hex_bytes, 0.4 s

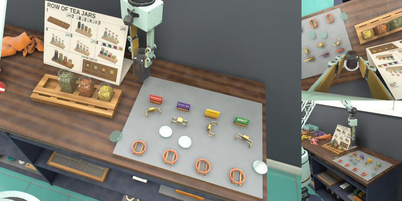R -11 615 706, 1 100 1, -75 0 66, 57. Base. Camera 1656, 3 78 62, 100 -4 0

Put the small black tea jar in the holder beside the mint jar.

AD3B636918157FE6CABB3800800800
